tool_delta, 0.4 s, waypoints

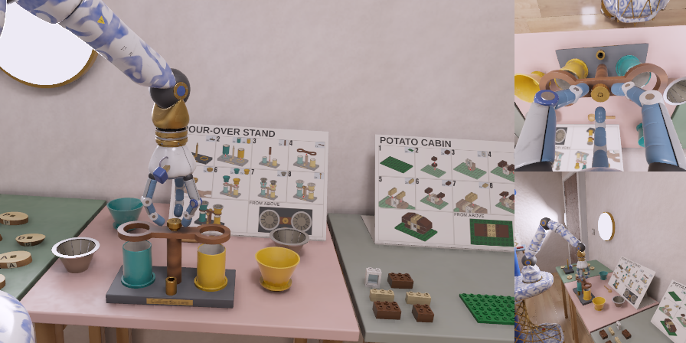R -144 369 847, 3 100 1, -83 3 55, 40, tips 0 -28 147, 24 14 147, -25 14 146. Base. Camera 537, 2 30 95, 100 -5 0

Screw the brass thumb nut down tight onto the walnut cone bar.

R501500505500500501497t500503500i497499499m503499499 B500500500
